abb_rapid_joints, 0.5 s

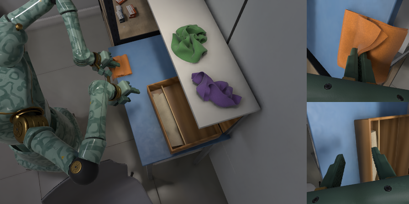R joints 149 61 -116 130 -126 83 -45, 557 -248 139, 57 3 -82, 82 4 57, 49. L joints 130 10 -119 117 -155 82 0, 571 -1 20, 69 -11 -71, -71 11 -70, 3. Torso joints 128. Base. Camera 434 -704 1144, 18 35 -92, 90 -44 0
T_ROB_R: MoveAbsJ [149.3,60.8,-115.9,130.0,-126.4,83.1,-45.4], vmax, fine, tool0;
T_ROB_R: g_MoveTo 48.9;
T_ROB_L: MoveAbsJ [129.8,10.3,-119.3,117.4,-155.0,81.9,-0.1], vmax, fine, tool0;
T_ROB_L: g_MoveTo 2.9;
Set_torso [128.4];
Set_base [0.0,0.0,0.0];

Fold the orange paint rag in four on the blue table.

T_ROB_R: MoveAbsJ [149.3,60.8,-115.9,129.9,-126.4,83.1,-45.4], vmax, fine, tool0;
T_ROB_L: MoveAbsJ [129.1,10.3,-119.0,114.8,-153.9,80.3,-1.6], vmax, fine, tool0;
T_ROB_L: g_MoveTo 0.0;
Set_base [0.0,0.1,0.0];
